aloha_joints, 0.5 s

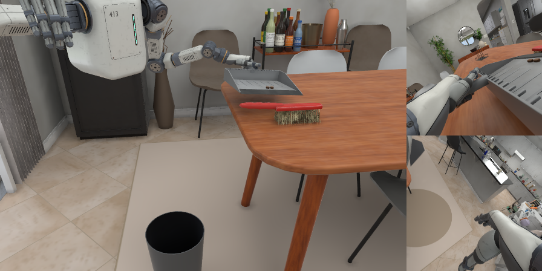R joints 97 80 -54 105 -102 102 -145, 402 -378 1103, -1 0 -100, 96 -27 -1, 96, tips 15 -12 123, 21 106 124, 4 106 125, -13 107 122, -28 104 102. L joints -28 16 38 126 14 -45 32, 356 448 821, 49 13 -86, -63 -64 -45, 0, tips 65 -96 80, 22 -49 83, 5 -47 76, -12 -44 69, -29 -50 76. Torso joints 507. Camera 1024 -675 1190, -58 68 -44, 77 64 -2
[-0.496, 0.282, 0.667, 2.192, 0.247, -0.779, 0.557, 0.00, 0.065, -0.096, 0.080, 0.022, -0.049, 0.083, 0.005, -0.047, 0.076, -0.012, -0.044, 0.069, -0.029, -0.050, 0.076, 1.691, 1.394, -0.950, 1.835, -1.776, 1.780, -2.537, 1.00, 0.015, -0.012, 0.123, 0.021, 0.106, 0.124, 0.004, 0.106, 0.125, -0.013, 0.107, 0.122, -0.028, 0.104, 0.102, 0.507]

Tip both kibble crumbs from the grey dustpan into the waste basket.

[-0.292, 0.218, 0.436, 2.312, -0.045, -1.011, 0.652, 0.00, 0.064, -0.095, 0.080, 0.022, -0.047, 0.079, 0.005, -0.047, 0.072, -0.012, -0.044, 0.066, -0.029, -0.049, 0.074, 1.691, 1.396, -0.950, 1.836, -1.776, 1.779, -2.536, 1.00, 0.015, -0.012, 0.123, 0.021, 0.106, 0.124, 0.004, 0.106, 0.125, -0.013, 0.107, 0.122, -0.028, 0.104, 0.102, 0.507]
